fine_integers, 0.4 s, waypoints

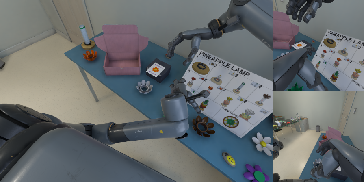R 542 48 302, -55 17 -82, 29 96 1, 55, tips 16 11 124, 27 82 125, 6 83 125, -16 82 121. L 493 -62 158, 36 -60 -71, -81 -59 9, 96, tips 17 36 107, 32 -130 107, 6 -130 108, -20 -127 105. Base. Head 25 55. Camera 116 30 635, 52 24 -82, 42 -91 0
54212,4817,30226,-3662,-25044,-1295,5513,1640,1095,12351,2679,8244,12496,560,8272,12478,-1577,8238,12067,49300,-6155,15763,23135,-11262,8904,9600,1718,3618,10689,3180,-12979,10684,560,-12996,10808,-2018,-12749,10535,0,0,0,4350,9603

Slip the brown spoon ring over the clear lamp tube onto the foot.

54205,4819,30219,-3661,-25045,-1295,5504,1641,1027,12353,2689,8298,12415,560,8290,12458,-1541,8183,12054,47635,-7589,14586,23129,-11724,9108,9600,1724,2366,11607,2968,-11577,11756,560,-11790,11840,-1934,-11815,11372,0,0,0,4343,9603
